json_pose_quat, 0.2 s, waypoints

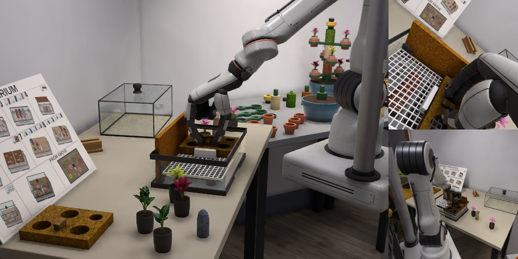R 295 376 87, 1 -2 -100, 83 56 0, 25, tips 22 43 177, 34 89 178, 9 90 178, -14 58 93, -31 56 84. Base. Camera -673 1294 526, 71 -64 -30, -67 -75 0
{"arm": {"position": [0.295, 0.376, 0.087], "rotation": [0.009, 0.468, 0.883, -0.008], "gripper": 0.025, "thumb": [0.022, 0.043, 0.177], "index": [0.034, 0.089, 0.178], "middle": [0.009, 0.090, 0.178], "ring": [-0.014, 0.058, 0.093], "little": [-0.031, 0.056, 0.084]}, "base": [0.000, 0.000, 0.000]}

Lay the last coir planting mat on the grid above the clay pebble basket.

{"arm": {"position": [0.295, 0.376, 0.102], "rotation": [0.008, 0.473, 0.881, -0.006], "little": [-0.031, 0.056, 0.085]}}
